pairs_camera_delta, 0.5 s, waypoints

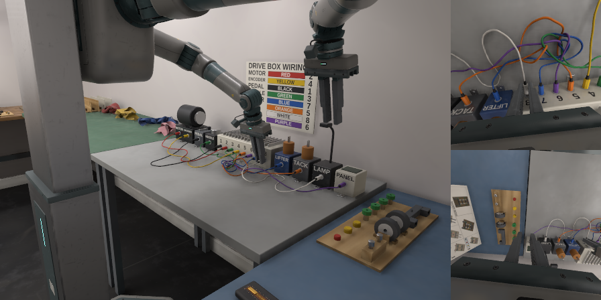R 286 -85 879, 18 89 41, -60 -23 76, 22. L 143 40 1342, 19 88 43, -66 -21 72, 13. Base. Camera 460, 0 -96 -28

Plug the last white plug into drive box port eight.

L: position x=+10 y=-3 z=+9 rotation rx=+0.0 ry=+0.0 rz=-0.1 grip=-13 | base forward=+0 left=+0 turn_left=+0.0
